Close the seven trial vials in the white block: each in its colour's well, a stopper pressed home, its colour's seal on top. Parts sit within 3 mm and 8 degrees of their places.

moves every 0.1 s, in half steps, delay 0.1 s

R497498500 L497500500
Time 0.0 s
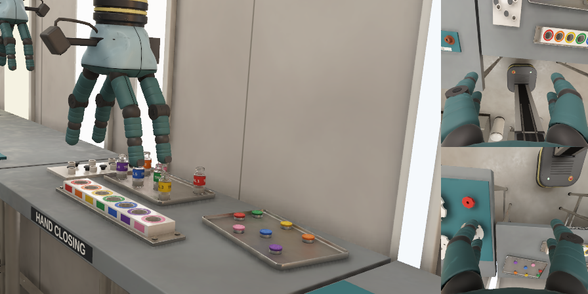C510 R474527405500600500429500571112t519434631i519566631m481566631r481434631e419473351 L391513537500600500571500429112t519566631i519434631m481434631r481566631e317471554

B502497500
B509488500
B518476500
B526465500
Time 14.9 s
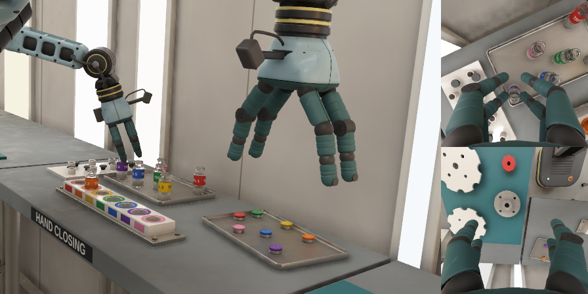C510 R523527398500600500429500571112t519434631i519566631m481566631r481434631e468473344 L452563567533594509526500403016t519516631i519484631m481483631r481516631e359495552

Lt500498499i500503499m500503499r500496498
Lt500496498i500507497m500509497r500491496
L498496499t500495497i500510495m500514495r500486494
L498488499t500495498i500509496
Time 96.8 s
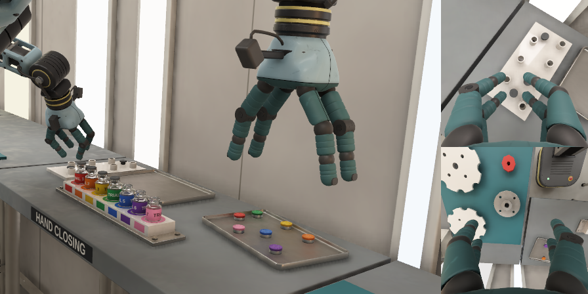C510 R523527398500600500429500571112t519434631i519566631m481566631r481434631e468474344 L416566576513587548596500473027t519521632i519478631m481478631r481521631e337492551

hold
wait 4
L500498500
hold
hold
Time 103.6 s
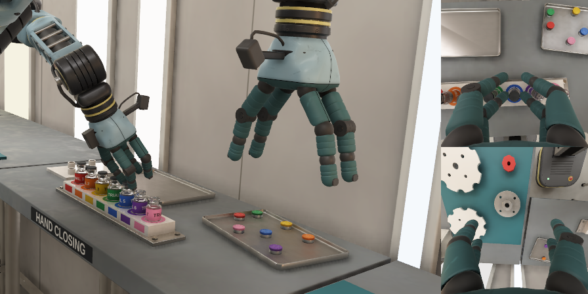C510 R523527398500600500429500571112t519434631i519566631m481566631r481434631e468474344 L466559497540587530561500421020t519518631i519482631m481482631r481517631e396490536

Li500500501r500500499
Lt500499500i500501500r500499500
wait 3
L494484508500502500500
L493468520500504500500t500504500i500496500m500496500r500504500e484478511
L487460555499508502500e457472531
L480464590498510503500e431472546
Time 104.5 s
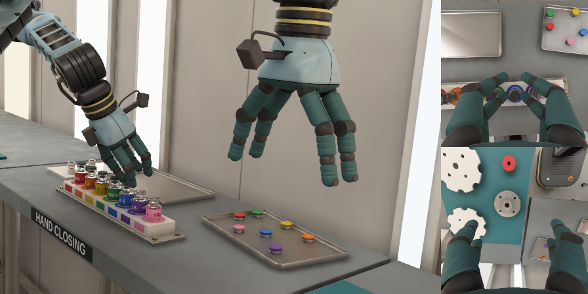C510 R523527398500600500429500571112t519434631i519566631m481566631r481434631e468473344 L465557498540587530560500420022t519519631i519481631m481481631r481519631e393488538

L474476623498512503500
L470486642498514503500
L469492649498516503500
L468498651496516505500
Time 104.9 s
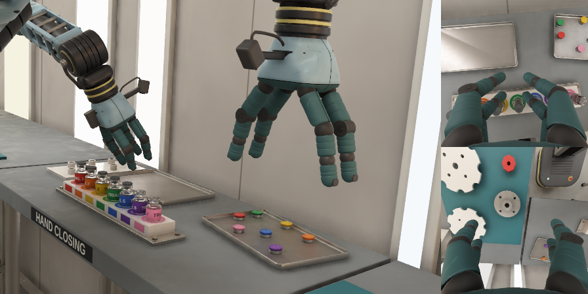C510 R523527398500600500429500571112t519434631i519566631m481566631r481434631e468473344 L462553517540588526554500416027t519522631i519478631m481478631r481521631e377486547

L470502652499516504500
L470504652499514504500
L470508652499516504500
L468510651498516503500
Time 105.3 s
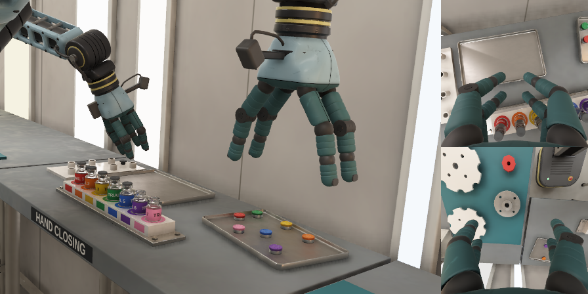C510 R523527398500600500429500571112t519434631i519566631m481566631r481434631e468473344 L457554541540589521547500412027t519522631i519478631m481478631r481521631e363487551

L468514651498516503500
L469516649499514504500
L469518649500514503500
L469520649500516503500
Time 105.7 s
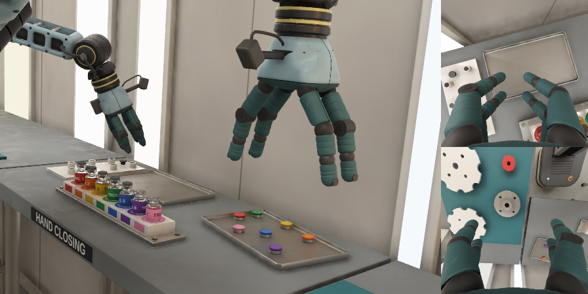C510 R523527398500600500429500571112t519434631i519566631m481566631r481434631e468473344 L453556565539591516539499408027t519522631i519478631m481478631r481521631e356490552

L469524649500516503500
L469528646500516503500
L471536633500514503500
L475540614500512503500
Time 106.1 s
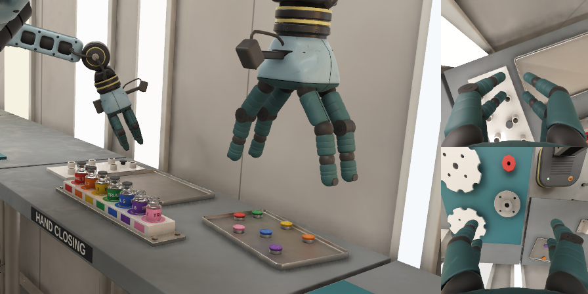C510 R523527398500600500429500571112t519434631i519566631m481566631r481434631e468473344 L449560588539591512531499405027t519522631i519478631m481478631r481521631e359495552

L483540580500510503500
L489536544
L494526518
hold
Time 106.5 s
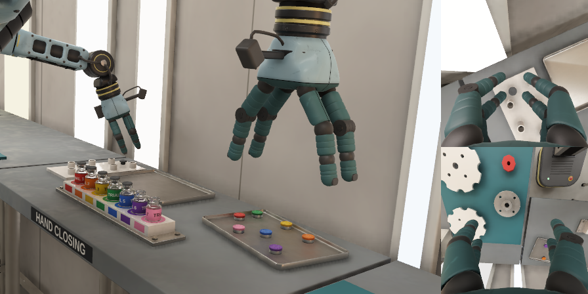C510 R523527398500600500429500571112t519434631i519566631m481566631r481434631e468473344 L446566601538592509526499403027t519522631i519478631m481478631r481521631e365500550

hold
hold
hold
hold
hold
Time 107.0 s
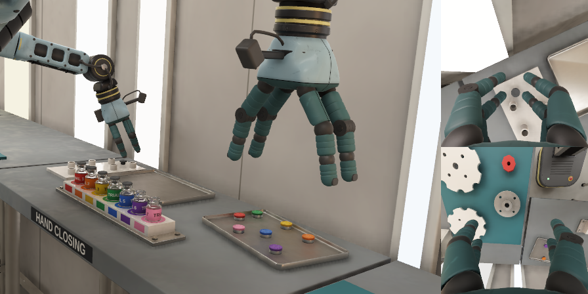C510 R523527398500600500429500571112t519434631i519566631m481566631r481434631e468473344 L446568601538592510526500403027t519522631i519478631m481478631r481521631e366500550

L500498497
hold
L500498497
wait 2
L500510497
L498520496
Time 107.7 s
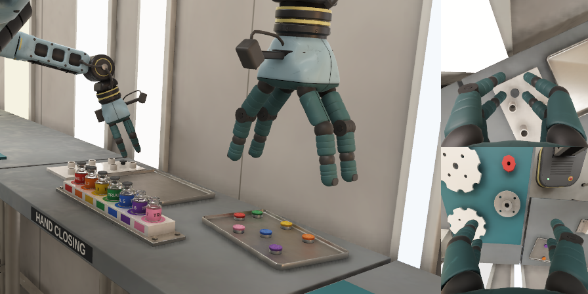C510 R523527398500600500429500571112t519434631i519566631m481566631r481434631e468473344 L446568601538592510526500403027t519522631i519478631m481478631r481521631e366500550

L498526496
L497526498
L498520499
L498514499t500494500i500505500m500506500r500494500
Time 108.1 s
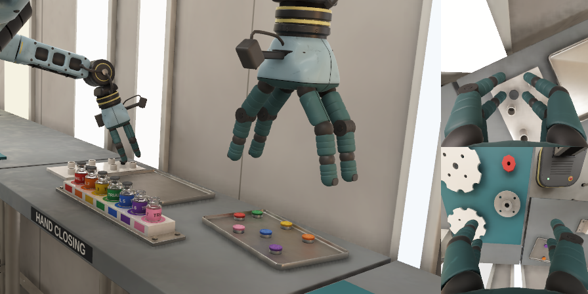C510 R523527398500600500429500571112t519434631i519566631m481566631r481434631e468473344 L446572601538592510526499403027t519522631i519478631m481478631r481521631e367502550

L498508499
Lt500494500i500505500r500494500
Lt500494500i500505500m500506500r500494500
Lt500494500i500505500m500506500r500494500
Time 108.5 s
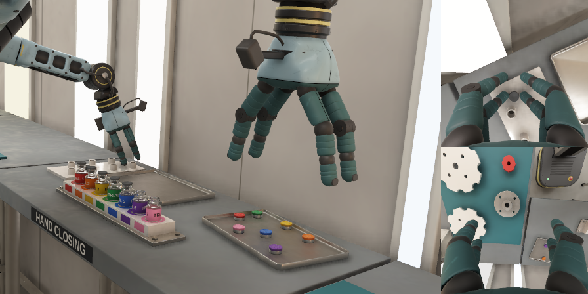C510 R523527398500600500429500571112t519434631i519566631m481566631r481434631e468473344 L446573601538592510526500403016t519515631i519483631m481483631r481516632e367503550

Lt500494500i500505500m500501500r500499500
Lt500494500i500505500m500500499r500499499
Lt500494500i500505500
Li500505500
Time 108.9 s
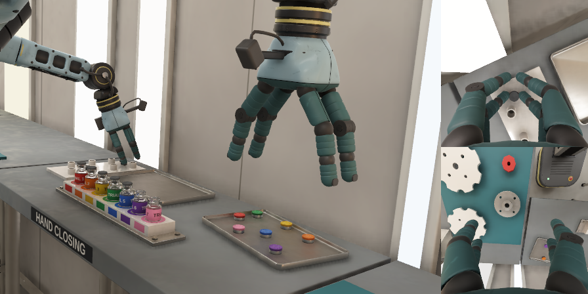C510 R523527398500600500429500571112t519434631i519566631m481566631r481434631e468473344 L446573601538592510526500403003t519508631i519489631m481483631r481515632e367503550

Li500505500
Li500505500
Lt500497499i500503499m500504499r500496499
Lt500495498i500504497m500505498r500494498
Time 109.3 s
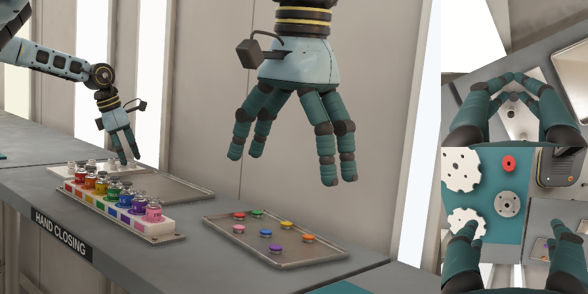C510 R523527398500600500429500571112t519434631i519566631m481566631r481434631e468473344 L447573601538592510526500403000t519506632i519492632m481483631r481515631e367503550

L497498500i500504497
L497490500
L500474487500502500500m500505499
L505456466501506498500
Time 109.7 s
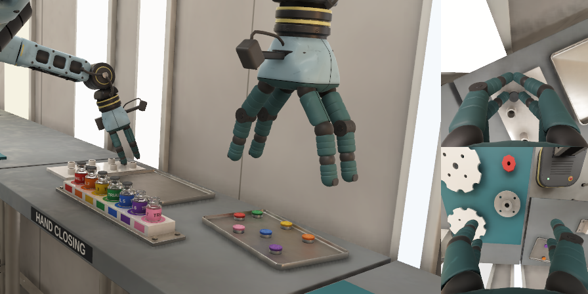C510 R523527398500600500429500571112t519434631i519566631m481566631r481434631e468473344 L447572601538592509526499403000t519504631i519491631m481484631r481515631e367502550

L512446434500510500500e469458512
L520444403500514500500
L525452379500518500500
L529462364500518500500
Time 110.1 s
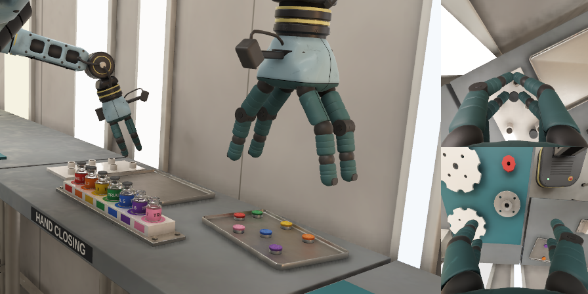C510 R523527398500600500429500571112t519434631i519566631m481566631r481434631e468473344 L450563588538592508519500402000t519504631i519491631m481484631r481515631e361495552

L530468358500518500500t500497498i500504498
L531472354497518500500t500498498
L531476354497520500500
L531480354497520500500t500498499
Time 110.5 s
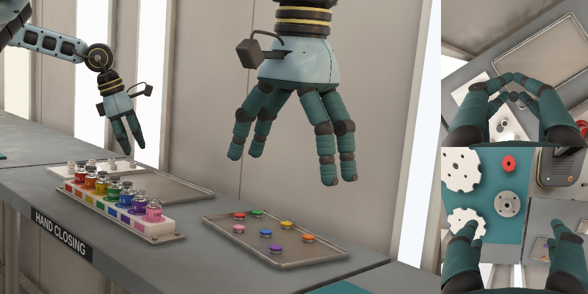C510 R523527398500600500429500571112t519434631i519566631m481566631r481434631e468473344 L455559566539592504510500400000t519504630i519492631m481484631r481515631e359492552

L531482354498520499500
L532482352498520499500e538484493
L531484354500518500500e547482490
L531486354500518500500e555482486
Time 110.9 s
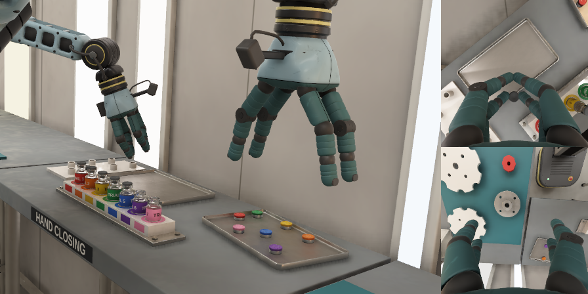C510 R523527398500600500429500571112t519434631i519566631m481566631r481434631e468473344 L460556542539592500499500400000t519505631i519492630m481484631r481515631e364489551

L531488354500518500500e563486482
L530490355497520500500e565488479
L530492355497520500500
L530494355498520499500
